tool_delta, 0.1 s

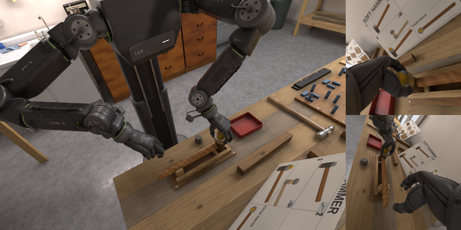R -146 488 329, 0 100 0, 98 0 -19, 44, tips 13 11 104, 20 67 105, 5 68 105, -8 34 56, -18 33 50. L 103 591 440, 0 100 1, -80 0 60, 40, tips 13 -14 104, 20 -65 105, 5 -68 105, -8 -36 47, -18 -35 43. Base. Camera 688, -10 70 71, 99 15 0

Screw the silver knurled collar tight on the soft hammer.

R501501499500500500499t500500500i500500500m500499500r500500500l499500499 L498501500500501514485t499478495i499508499m500510498r500500500l501501500 B500500500
